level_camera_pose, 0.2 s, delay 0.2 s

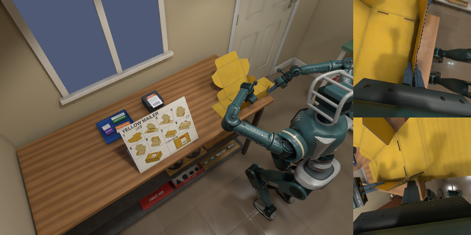R 614 1204 1152, -64 76 -13, 66 62 42, 0. L 459 1200 1052, 36 90 24, 55 0 -83, 3. Base. Camera 2095, -4 79 61, 100 5 0
R654801538436576487566562542000 L615800513536590524555500417003 B500500500

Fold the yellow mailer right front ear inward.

R639801542447582480570556545000 L615800513536590523555499416006
